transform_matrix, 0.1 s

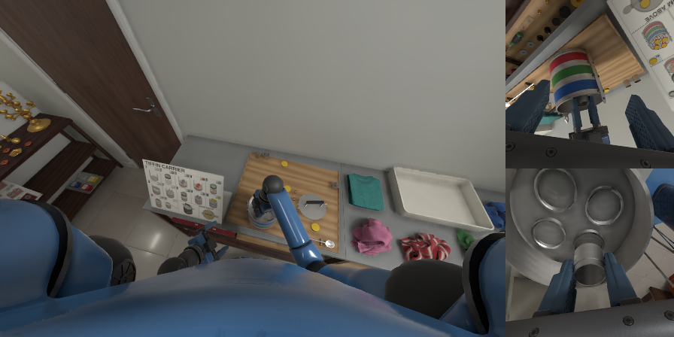R 369 0 172, -11 22 -97, -91 -43 0, 36. L 233 147 241, 59 -32 -74, 76 52 38, 94. Base. Camera 100 5 940, 55 4 -84, 7 -100 0
right matrix: 0.412 -0.905 -0.106 0.369 -0.877 -0.425 0.223 0.000 -0.247 0.001 -0.969 0.172; gripper: 0.036
left matrix: -0.261 0.764 0.589 0.233 0.792 0.519 -0.322 0.147 -0.552 0.382 -0.741 0.241; gripper: 0.094
base: 0.000 0.000 0.000

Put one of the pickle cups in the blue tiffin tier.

right matrix: 0.412 -0.905 -0.106 0.369 -0.877 -0.425 0.223 -0.001 -0.246 0.001 -0.969 0.162; gripper: 0.001
left matrix: -0.262 0.765 0.589 0.233 0.792 0.519 -0.322 0.147 -0.552 0.382 -0.741 0.241
